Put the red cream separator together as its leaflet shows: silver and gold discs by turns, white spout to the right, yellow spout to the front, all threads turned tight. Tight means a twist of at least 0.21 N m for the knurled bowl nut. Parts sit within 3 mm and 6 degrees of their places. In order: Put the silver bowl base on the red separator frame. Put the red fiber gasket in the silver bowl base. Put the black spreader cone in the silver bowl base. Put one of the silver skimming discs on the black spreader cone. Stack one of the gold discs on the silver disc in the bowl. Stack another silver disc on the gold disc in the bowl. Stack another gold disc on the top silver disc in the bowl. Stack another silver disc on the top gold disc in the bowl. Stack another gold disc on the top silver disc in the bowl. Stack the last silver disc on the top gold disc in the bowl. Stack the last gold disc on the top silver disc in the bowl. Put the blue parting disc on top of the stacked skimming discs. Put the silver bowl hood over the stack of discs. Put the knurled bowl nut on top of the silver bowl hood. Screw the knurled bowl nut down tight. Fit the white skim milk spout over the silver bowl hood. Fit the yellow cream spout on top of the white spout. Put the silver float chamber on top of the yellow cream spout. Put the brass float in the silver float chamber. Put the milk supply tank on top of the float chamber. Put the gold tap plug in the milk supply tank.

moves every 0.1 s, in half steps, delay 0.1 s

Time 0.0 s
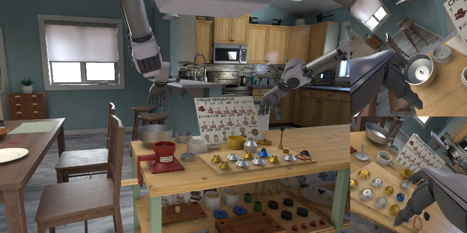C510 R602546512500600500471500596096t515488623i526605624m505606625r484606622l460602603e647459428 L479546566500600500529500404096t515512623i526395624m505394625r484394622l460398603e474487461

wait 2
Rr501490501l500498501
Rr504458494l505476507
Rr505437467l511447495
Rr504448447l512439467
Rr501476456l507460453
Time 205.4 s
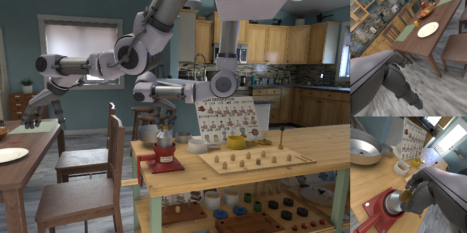C510 R485558515500600500575500566038t515520624i523572625m505573625r488542560l473538555e540510465 L387546456500600500597500477096t515512623i526395624m505394625r484394622l460398603e475487400

R500500498500408500500r500499504
R502500498500384500500i500501501
R502500498500378500500r500499501
R500500500500376502500
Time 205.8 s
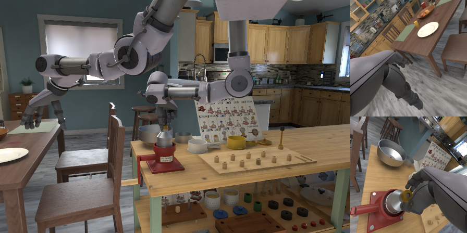C510 R485559515501600499521501598039t515520624i523573625m505573625r489540565l473538559e552509459 L387546456500600500597500477096t515512623i526395624m505394625r484394622l460398603e475487400

R502498498500376502500r500500501
R502498500500378502500
R502498500500378502500
R502498500500376504500
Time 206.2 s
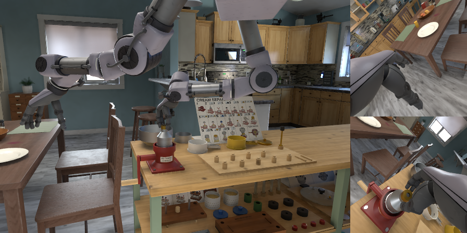C510 R485559514502600500439501579039t515520624i523574626m505573625r489540566l473538559e573505464 L387546456500600500597500477096t515512623i526395624m505394625r484394622l460398603e475487400

R502498500498376502500
R500498500498378502500
R498498500496378500500
R500498500496376500500
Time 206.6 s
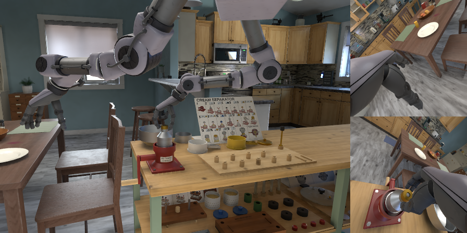C510 R486559514501600501400501505039t515520624i523574626m505573625r489540566l473538559e586496490 L387546457500600500597500477096t515512623i526395624m505394625r484394622l460398603e475487400

R502498502498376500500
R500496502498376500500
R500496500496376499500
R498496500496374499500
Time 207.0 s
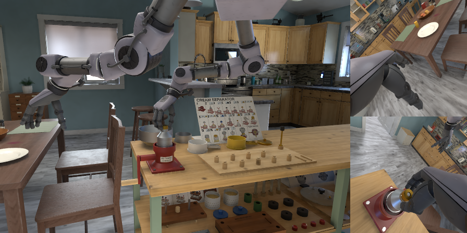C510 R486559514500600502431502427039t515520624i523574626m505573625r489540566l473538559e579487517 L387546457500600500597500477096t515512623i526395624m505394625r484394622l460398603e475487400

R498498500496374499500
R500498500496378499500
R498498500498384498500t500502500i500497500m500498500
R498496500500426496500t500505500i499493500m500494500
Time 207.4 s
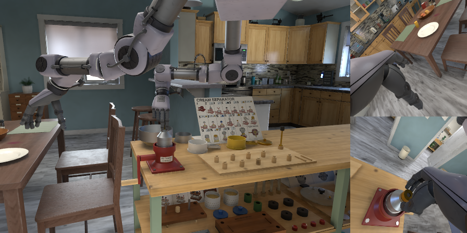C510 R486559515499600500512500401039t515520624i523574626m505573625r489540566l473538559e558496515 L387546456500600500597500477096t515512623i526395624m505394625r484394622l460398603e475487400

R500498498500470496500t500508500i499490500m500491500
Rt500510500i499493500m500495500
Rt500504500i499494500m500494500
Rt500505499i500495499m500496499
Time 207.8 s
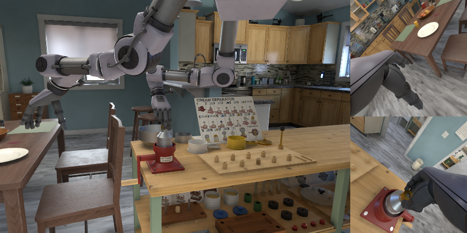C510 R486558515500600500534500406025t515526625i522566626m505567626r489540566l473538559e548501509 L387546457500600500597500477096t515512623i526395624m505394625r484394622l460398603e475487400

Rt502517494i499489496m500490496r500500497l500500498
Rt503530489i499484494m500486493
Rt503533487i499483494m500485493r500500497l500500497
Rt503533487i499482494m500484493r500500497
R498498500r500500497l500500498
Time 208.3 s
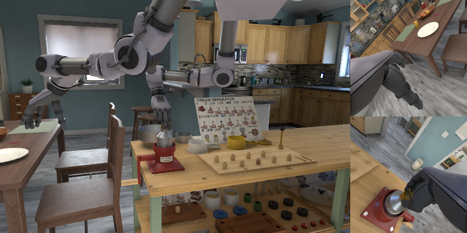C510 R486559515500600500534500406022t515527624i522564625m505565625r489540564l473538557e548501509 L387546456500600500597500477096t515512623i526395624m505394625r484394622l460398603e475487400

Rr500500497l500500498
Rr500500497l500500498
R500498500500508500500t504531488i499483494l500501498
R500500500502548500500t504530488r500501497l500501498
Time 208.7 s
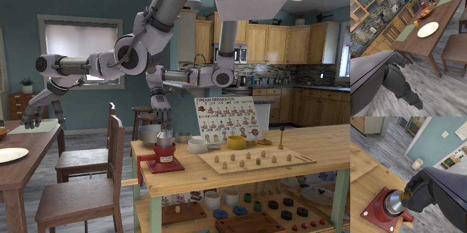C510 R486559515500600500534500406022t515528624i522563626m505565625r489540560l473538555e548501509 L387546456500600500597500477096t515512623i526395624m505394625r484394622l460398603e475487400

R500500502502592500500
R502500502500616502500t504529489i499484494m500485494l500501498
R500500500500622502500r500501499
R500500498500626502500
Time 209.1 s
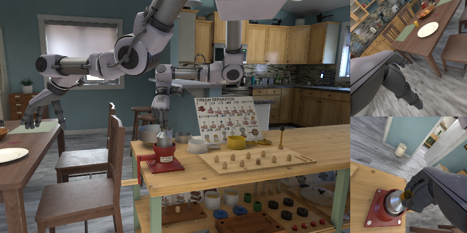C510 R486559515501600501482501402022t515528624i522563626m505565625r488541557l472539552e562494517 L387546457500600500597500477096t515512623i526395624m505394625r484394622l460398603e475487400

R500500500500624502500r500501499l500501499
R500500500500622504500
R500500500500626504500
R500500498502626504500
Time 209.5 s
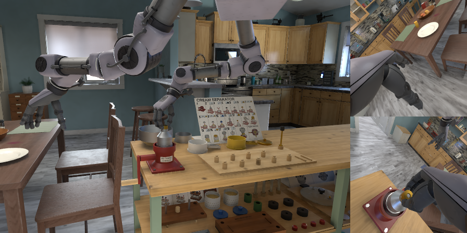C510 R486559514501600500414501450022t515528624i522563625m505565625r488542556l472540551e581488515 L387546456500600500597500477096t515512623i526395624m505394625r484394622l460398603e475487400

R498500500502622502500
R498500500502624500500
R498500502502624500500
R500500500504626500500
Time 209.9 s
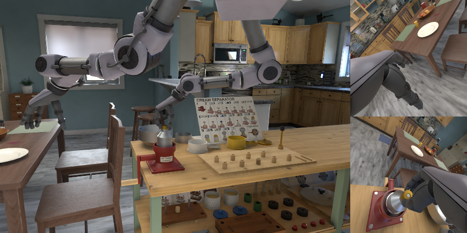C510 R485559514500600498406501534022t515528624i522563625m505565625r488542556l472541551e585498485 L387546456500600500597500477096t515512623i526395624m505394625r484394622l460398603e475487400

R500500500504622498500
R498500500504622498500
R498500500502624498500
R500500500502624498500
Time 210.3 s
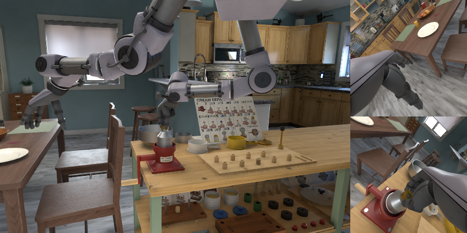C510 R485559515500600499466501594022t515528624i522563625m505565625r488542556l472541551e570506461 L387546456500600500597500477096t515512623i526395624m505394625r484394622l460398603e475487400

R500500502502624498500
R500500502502626498500
R502498500502616498500t503523492i499488496m500489495
R502498500500574496500t501508498i500496499m500496499
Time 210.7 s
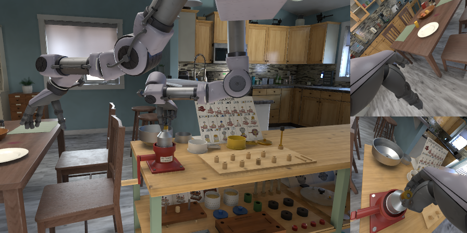C510 R485559515498600500550501586022t515528624i522563625m505565625r488542556l472541551e548509461 L387546456500600500597500477096t515512623i526395624m505394625r484394622l460398603e475487400

R502498500500532496500t500499500i500501500m500501500
hold
Ri500501500m500501500
Rt500500499
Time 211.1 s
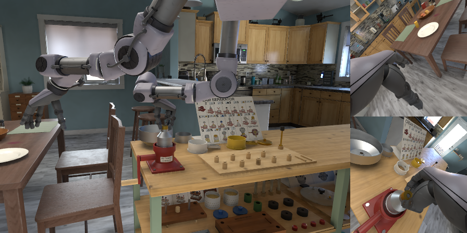C510 R485559515500600500576500565026t515525624i522565626m505567626r488542556l472541551e540510465 L387546456500600500597500477096t515512623i526395624m505394625r484394622l460398603e475487400

Rt500498500i500503500m500503500
Rt500494500i501508500m500506500r500499503l500499502
Rt500493500i501509499m500506499r500499505l501498505
Rt500496500i501506499r500499505l501497505
Rt500499500i500502500r500499506l500498506
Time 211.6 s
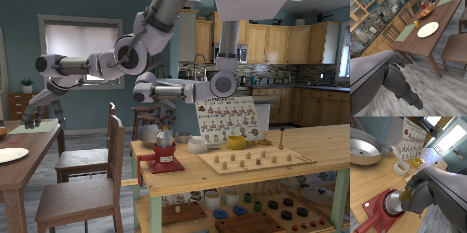C510 R485559515500600500576500566034t515522624i523570626m505571626r488542557l472540552e540510465 L387546456500600500597500477096t515512623i526395624m505394625r484394622l460398603e475487400

Rt500501500r500499505
R500500500500492500500i500499500r500499504l500500503
R500500500500452500500t500501500i500499500
R500502498500408500500r500500501
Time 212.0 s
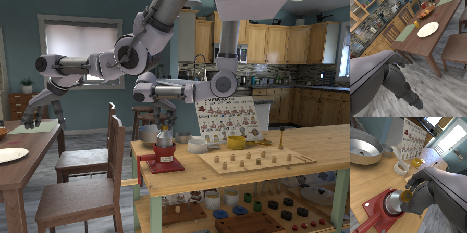C510 R485559515500600500574500567040t515519624i523574625m505573625r489540565l473537559e541510464 L387546457500600500597500477096t515512623i526395624m505394625r484394622l460398603e475487400

R502502498500384500500
R502500498500378500500
R500498500500376502500
R502498500500374502500
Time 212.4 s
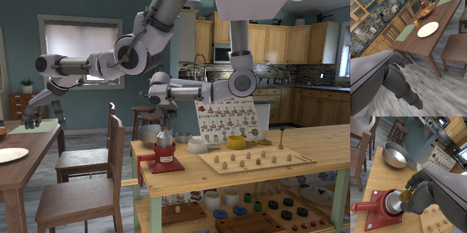C510 R485559515501600499512501599039t515520624i523573625m505573625r489540566l473538559e557508458 L387546456500600500597500477096t515512623i526395624m505394625r484394622l460398603e475487400

R502498500500378502500
R500498500500378502500
R500498500498378502500
R502498500498376502500
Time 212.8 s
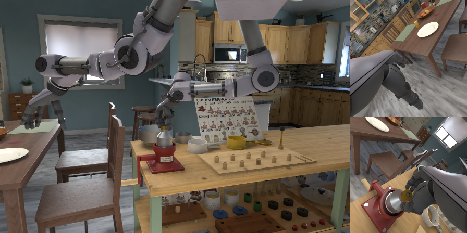C510 R485559514501600500431501572039t515520624i523573625m505573625r489540566l473538559e578503468 L387546456500600500597500477096t515512623i526395624m505394625r484394622l460398603e475487400

R502498500498376502500
R500498500498376502500
R500498500496376500500
R500498502496376500500
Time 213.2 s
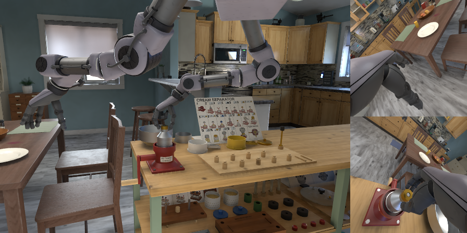C510 R486559514501600501400501494039t515520624i523573625m505573625r489540566l473538559e587493498 L387546457500600500597500477096t515512623i526395624m505394625r484394622l460398603e475487400

R500496502496376500500
R500496502496376499500
R498496500496378499500
R498498500496384499500t500501500i500498500m500499500
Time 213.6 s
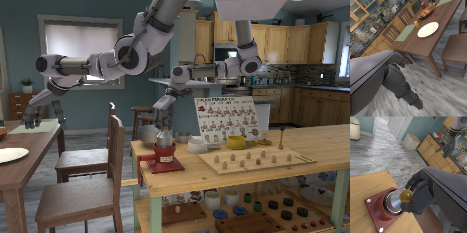C510 R486559515500600501440501420039t515520624i523573625m505573625r489540566l473538559e574488519 L387546457500600500597500477096t515512623i526395624m505394625r484394622l460398603e475487400

R498498500498424498500t500505500i499495500m500496500
R500498500498468498500t500508500i499492500m500492500
Rt500510500i499492500m500490500
Rt500504500m500496500
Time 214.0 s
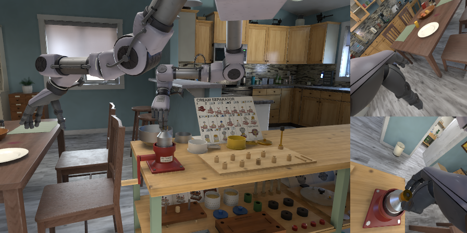C510 R486559515500600500491500400030t515524624i522569625m505570625r489540566l473538559e560495516 L387546456500600500597500477096t515512623i526395624m505394625r484394622l460398603e475487400

Rt501500500i500499500m500500499
Rt501512497i500494498m500495498r500500499l500500499
Rt502525492i499488496m500489496r500500497l500500497
Rt503528490i499486495m500487495
Rt502522493i499489497m500489496r500500497
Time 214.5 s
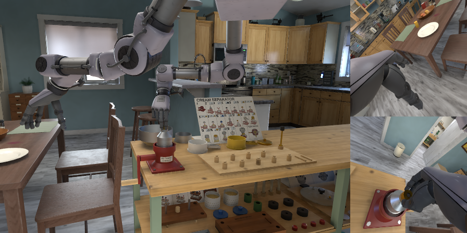C510 R486559515500600500491500400023t515528624i522565625m505567625r489540565l473538558e560495516 L387546456500600500597500477096t515512623i526395624m505394625r484394622l460398603e475487400

Rt502522492i499487496m500488495r500500497l500500498
Rm500488496l500500498
Rr500500497l500500498
R498498500500508500500r500501497l500501498
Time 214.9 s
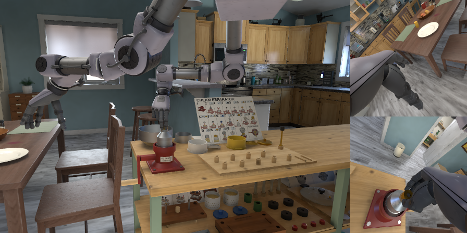C510 R486559515500600500491500400022t515528624i522565625m505566625r489540561l473538555e560495516 L387546456500600500597500477096t515512623i526395624m505394625r484394622l460398603e475487400

R498500500502546500500
R500500500502590500500r500501498l500501498
R502500500500616500500t503524492i499487496m500487495r500501498l500501498
R500500500500618502500t503527490i499485495m500486494
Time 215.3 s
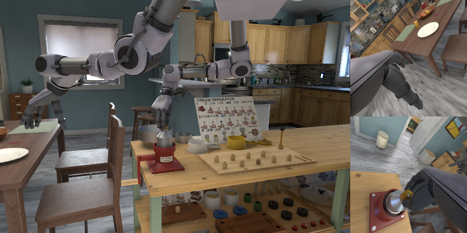C510 R486559515501600500451501413022t514528624i522565625m505566625r488541558l473539553e568491519 L387546456500600500597500477096t515512623i526395624m505394625r484394622l460398603e475487400

R500500498500598504500t504530488i499484494m500484493r500501499l500501499
R500500498500578504500t504532487i499483494r500501499l500501499
R500500500502566502500
R498498500502562500500
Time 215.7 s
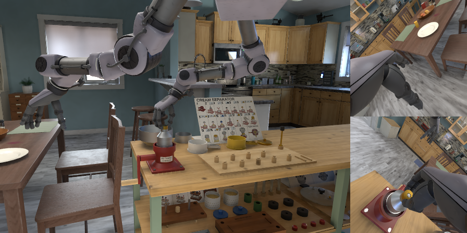C510 R486559514500600499408500460022t514528624i522564625m505566625r488543556l472540551e583488513 L387546456500600500597500477096t515512623i526395624m505394625r484394622l460398603e475487400

R500500500502560500500
R498500500500562502500
R500500500502562502500
R500500502502562500500
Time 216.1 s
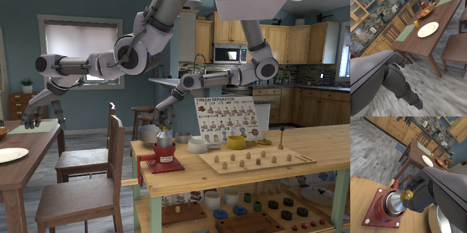C510 R486559514500600499400500502022t512528624i522563625m505566625r488543556l472540551e587493499 L387546456500600500597500477096t515512623i526395624m505394625r484394622l460398603e475487400

R500500502502562500500t508532487i499485495m500483493
R498498502502558500500
R500498502502546500500
R500500502500494500500t511532487m500482492
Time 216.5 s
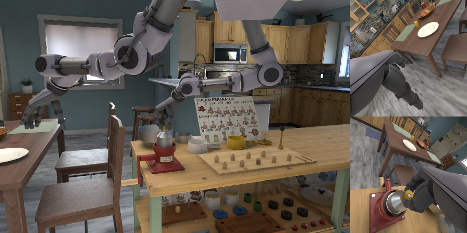C510 R485559514500600500410500543022t510528624i522563625m505567625r488543556l472540551e585499482 L387546456500600500597500477096t515512623i526395624m505394625r484394622l460398603e475487400

hold
hold
hold
hold
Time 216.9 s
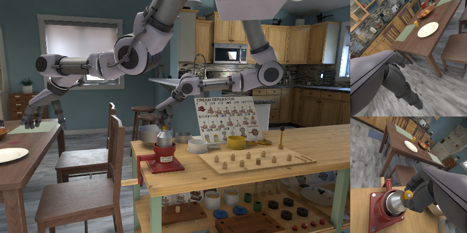C510 R485559514500600499407500536022t512528624i522563625m505566625r488543556l472540551e585499483 L387546456500600500597500477096t515512623i526395624m505394625r484394622l460398603e475487400

R500500502500520500500t510533487
R500500502502538500500
R500500502502534500500
Rt512533487
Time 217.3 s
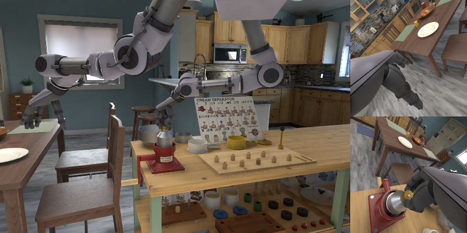C510 R485559514499600500413500550022t511528624i522563625m505567625r488543556l472540551e584500478 L387546456500600500597500477096t515512623i526395624m505394625r484394622l460398603e475487400

hold
hold
R502500502500482498500t513534486
R502500502500466498500t510526491i499489497m500486495
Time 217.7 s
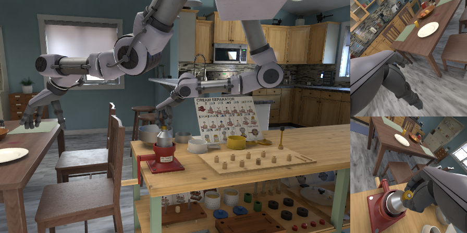C510 R485559514500600500414500551022t511528624i522563625m505567625r488543556l472540551e583501476 L387546456500600500597500477096t515512623i526395624m505394625r484394622l460398603e475487400

R502498504500474500500t503509498i500496499m500495499
Rt497500500i500499500m500501500
Rt497499500i500500499m500501500
R500500502500500500500m500501500
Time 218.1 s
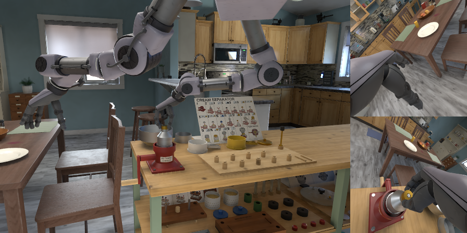C510 R485559514500600500407500537025t512526624i522564626m505567625r488543556l472540551e585499482 L387546456500600500597500477096t515512623i526395624m505394625r484394622l460398603e475487400

Rt499500500i500501500m500501500
R500500500t499498499i500503500m500503499
Rt500493499i501508500m500507499r500499503l500499502
Rt502492500i501511500m500508500r500499505l501498505
Rt503495500m500505500r500499505l501498506
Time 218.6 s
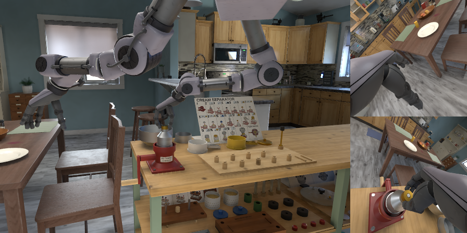C510 R486559514500600500407500537031t511523624i522568625m505571625r488543556l472540551e585499482 L387546456500600500597500477096t515512623i526395624m505394625r484394622l460398603e475487400

Ri500503500m500501500r500499506l500499505
Rt502501500i500499500m500499500r500499505l500500504
Rr500499504
hold
